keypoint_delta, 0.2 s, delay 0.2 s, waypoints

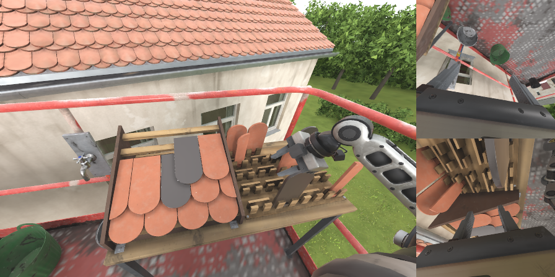R 239 356 321, -41 87 28, 10 36 -93, 52. L -512 190 69, -33 93 18, -74 -13 -66, 110. Base. Head -21 37. Camera 591, 0 61 80, 100 0 0

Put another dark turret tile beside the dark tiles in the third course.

R571475519500532438508492430 L501499500 B501500500
